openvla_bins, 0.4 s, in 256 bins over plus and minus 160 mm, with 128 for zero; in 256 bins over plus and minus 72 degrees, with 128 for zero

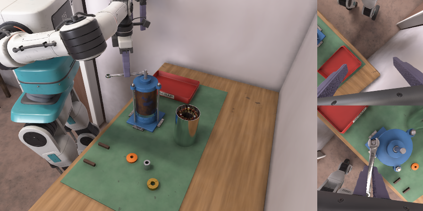R -129 -134 935, -3 76 65, 21 64 -74, 12. L -110 -412 1141, -3 76 65, -50 -57 65, 128. Base. Camera 737, 2 -76 -65

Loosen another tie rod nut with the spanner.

109 125 102 128 128 127 0 128 128 128 128 128 128 255 128 128 128
